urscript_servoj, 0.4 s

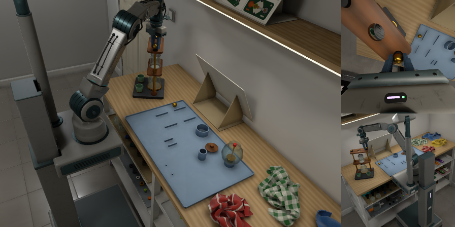R joints -11 33 33 71 -17 81 -161, 552 294 352, 0 0 -100, 39 -92 0, 28. Torso joints 602. Base. Camera -140 -964 1024, 43 65 -63, 86 -51 7
servoj([-0.1946, 0.5755, 0.5754, 1.2359, -0.3054, 1.4167, -2.8055])
rq_move(190)
set_torso([0.602])
set_base([0.000, 0.000, 0.0000])

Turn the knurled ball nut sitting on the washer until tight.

servoj([-0.2487, 0.5604, 0.4803, 1.2337, -0.2510, 1.4078, -2.3691])
rq_move(254)
set_base([0.000, 0.000, 0.0001])
